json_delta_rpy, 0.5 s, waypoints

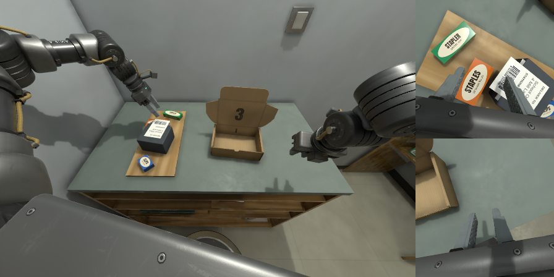R 459 -213 147, 38 0 -92, 0 -100 0, 27. L 584 384 121, 9 -36 -93, -89 -45 9, 67. Base. Head 14 49. Camera 124 17 531, 63 16 -76, 25 -97 0

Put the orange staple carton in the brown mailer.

{"right": {"position": {"x": 1.3, "y": 1.4, "z": -1.1}, "rotation": {"roll": -0.2, "pitch": 0.4, "yaw": -0.2}}, "left": {"position": {"x": 2.1, "y": 60.4, "z": -15.6}, "rotation": {"roll": 1.9, "pitch": 2.1, "yaw": -14.3}}, "base": {"forward": 0.1, "left": 0.0, "turn_left": -0.1}, "head": {"pan": -0.1, "tilt": 0.0}}
